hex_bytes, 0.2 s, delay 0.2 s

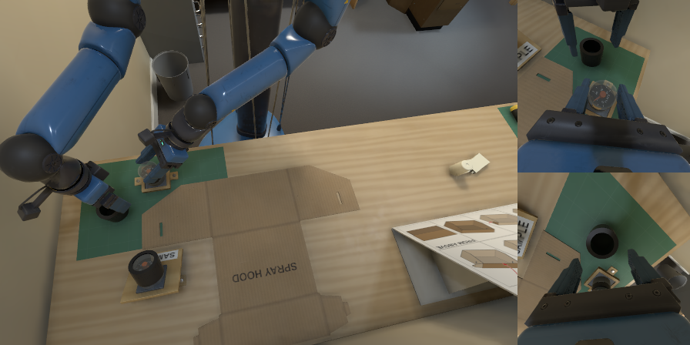R -337 574 158, 0 100 0, -86 0 52, 84. L -261 577 233, -70 61 -38, -48 -1 88, 49. Base. Camera 649, 5 93 37, 100 -5 0

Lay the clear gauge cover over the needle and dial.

8008008008008008001B57F88007F98008008005EB800800800
